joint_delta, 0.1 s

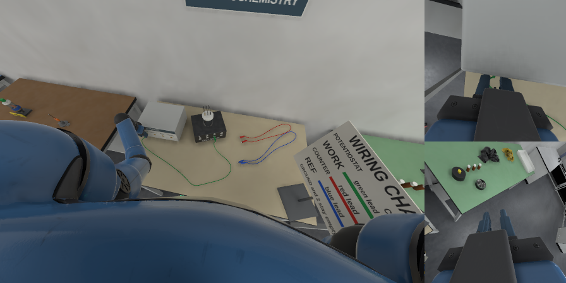R joints 100 21 141 29 -111 -63, 101 -674 474, 32 -74 -59, -38 -67 64, 24. L joints 45 26 63 8 -81 -44, 483 575 68, 19 1 -98, 3 -100 0, 24. Torso joints 794. Base. Camera 94 14 882, 47 11 -87, 22 -98 0

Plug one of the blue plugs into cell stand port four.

R481495511358498390500 L501494517502493500500 B500500500
